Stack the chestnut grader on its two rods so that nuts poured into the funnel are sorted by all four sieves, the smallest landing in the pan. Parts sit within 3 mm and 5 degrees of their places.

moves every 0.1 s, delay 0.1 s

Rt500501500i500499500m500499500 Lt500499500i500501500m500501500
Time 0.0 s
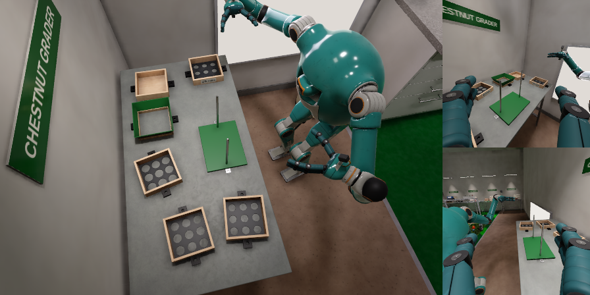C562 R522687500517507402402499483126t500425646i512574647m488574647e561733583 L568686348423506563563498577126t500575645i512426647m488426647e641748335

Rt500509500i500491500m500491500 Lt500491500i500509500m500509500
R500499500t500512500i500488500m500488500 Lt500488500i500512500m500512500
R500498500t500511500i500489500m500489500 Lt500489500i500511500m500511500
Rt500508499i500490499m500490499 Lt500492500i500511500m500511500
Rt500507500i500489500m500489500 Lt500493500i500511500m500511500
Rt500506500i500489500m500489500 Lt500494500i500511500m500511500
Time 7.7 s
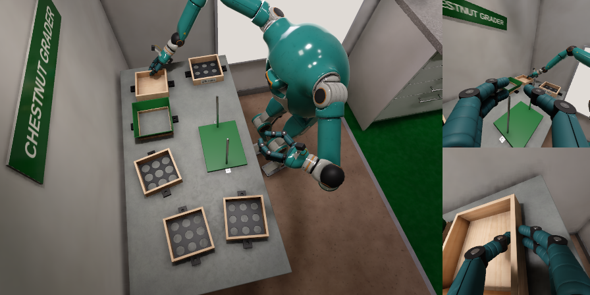C562 R406769511431564466485533593009t500488646i512511646m488517646e491675550 L537686357420506559559498580024t500521645i512481647m488481647e611748348

Rt500505499i500497499m500497499
Rt500517493i500489495m500488496
Rt500522488i500484492m500483493
Ri500484492
R500499500t500522488i500482491m500483493
R500491500t500524486i500480490m500481492
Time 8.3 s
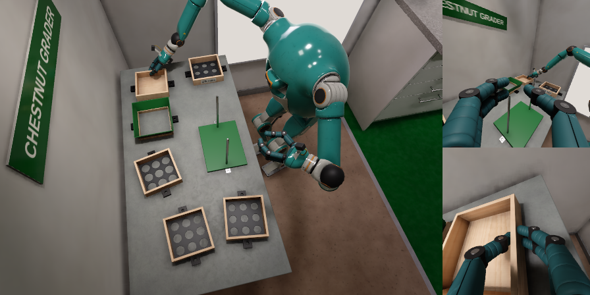C562 R406769511431564466485533593004t500490644i512509646m488515645e491675550 L537686357420506559559498580024t500521645i512481647m488481647e611748348

R500481500t500527484i500478489m500479491
R500473500499500500500i500478488m500478490
R500470500t500527483
R500474500
R500482500
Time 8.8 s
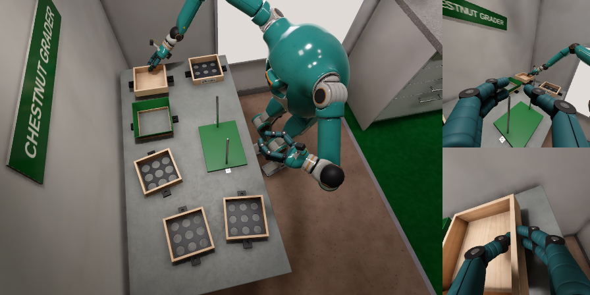C562 R406759511431564466485533593004t500490644i512508646m488514645e494668552 L537686357420506559560498580024t500521645i512481647m488481647e611748348

R500491500
hold
hold
R500499500499500500500
hold
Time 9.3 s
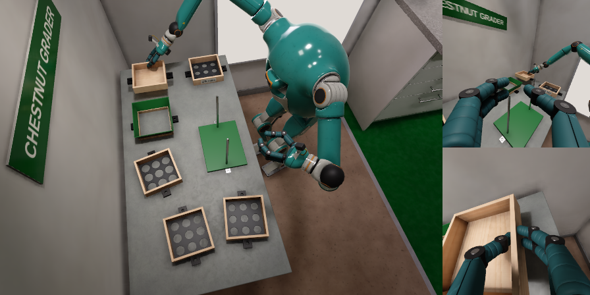C562 R406754511431564466485533593004t500490644i512508646m488514645e496665552 L537686357420506559560498580024t500521645i512481647m488481647e611748348

hold
R504492501500497500500
R507483502500493500500
R511473502499488500500
R514467502499486500500
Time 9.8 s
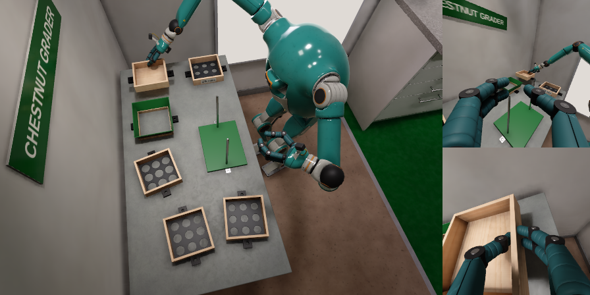C562 R408751511433564463480533592004t500490644i512508646m488514645e498665557 L537686356420506559560498580024t500521645i512481647m488481647e611748348

R515463501500484500500
R516461500500483500500
R517461500499483500500
R519462498499482499500e510539535
R521464497499483499500e504550528
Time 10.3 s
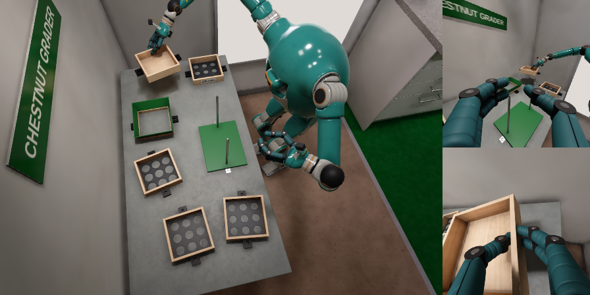C562 R416731511446564444454533582004t500490644i512508646m488514645e509673581 L537686356420506560560498580024t500521645i512481647m488481647e611748348

R522466498500483500500e500544518
R526469499500483500500
R530471497500482500500
R533475497499482499500
R535479496499483499500
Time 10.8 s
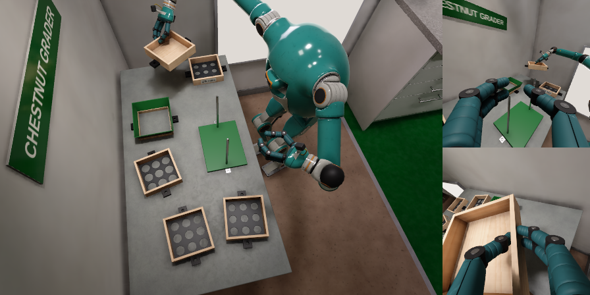C562 R430713509467564431429532563004t500490644i512508646m488514645e510692589 L537686357420506559560498580024t500521645i512481647m488481647e611748348

R539484496500483500500
R541487496500484500500
R542489496500484499500
R543490496500484499500
R544490495500484499500
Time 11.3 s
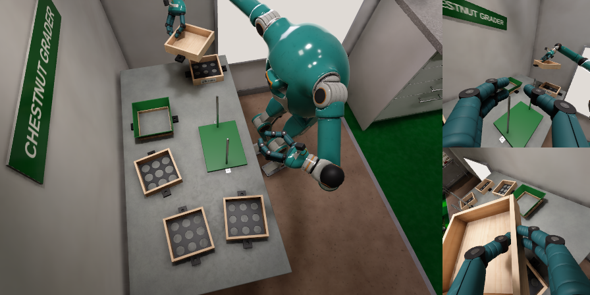C562 R451704507488564424413531539004t500490644i512508646m488514645e511700591 L537686357420506560560498580024t500521645i512481647m488481647e611748348

R544490495500484499500
R542491495499485499500
R537492496500486499500
R529493497500489499500
R519495497500493499500e501496501
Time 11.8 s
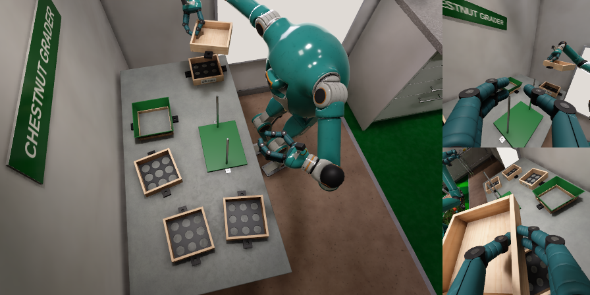C562 R474700504509564424406530514004t500490644i512508646m488514645e512705592 L537686357420506559560498580024t500521645i512481647m488481647e611748348

R510498498
R504499500500499499500
hold
R499500500
hold
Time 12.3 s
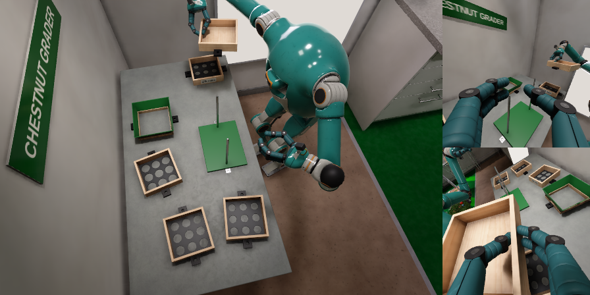C562 R479698503514564425405531508004t500490644i512508646m488514645e512704592 L537686357420506559559498580024t500521645i512481647m488481647e611748348

B501502501
B503507504
B506512507
B509516509
B512520512
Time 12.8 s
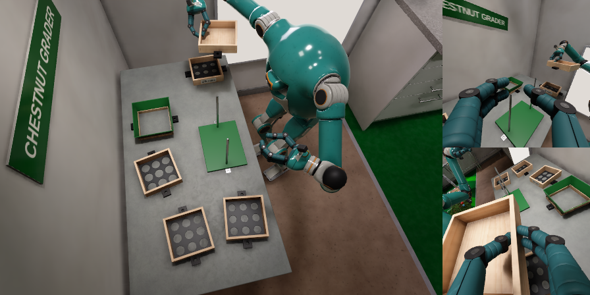C562 R479699499515564425405531507004t500490644i512508646m488514645e511704588 L539685353419506559559498581024t500521645i512481647m488481647e612748345

B514523514
B515527516
B516530518
B518533520
B519535521
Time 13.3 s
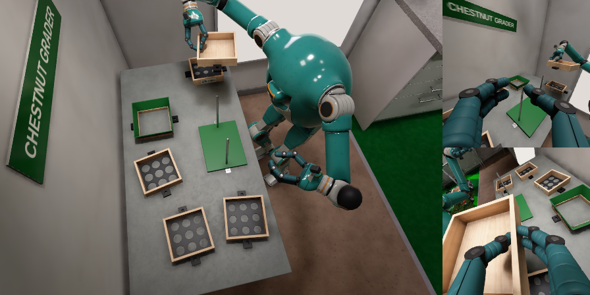C562 R477699477520564426405531502004t500490644i512508646m488514645e504704568 L545686334416506554554498584024t500521645i512481647m488481647e619748330

B520536522
B520537522
B521538522
B521538522
B520537522
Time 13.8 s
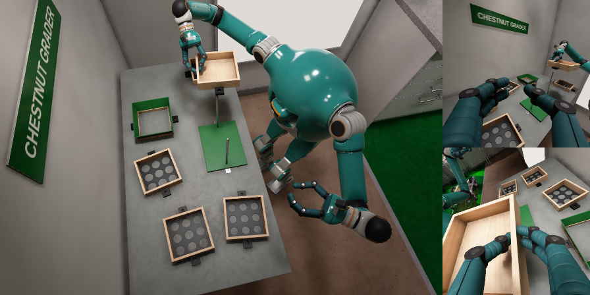C562 R478699444526564428405531494004t500490644i512508646m488514645e497704537 L557686308412506547547498588024t500521645i512481647m488481647e631748310

B519535521
B518533520
B517530518
B515527517
B513524515
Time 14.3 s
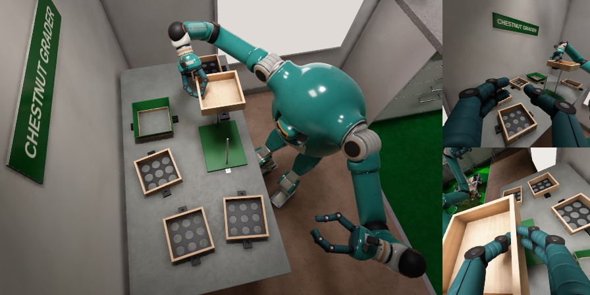C562 R480699413531564430406531486004t500490644i512508646m488514645e492704507 L570686283408506540540498592024t500521645i512481647m488481647e644748291

B511521512
Rt500526484m500477489 B509516509
B507512507
B505507505
hold
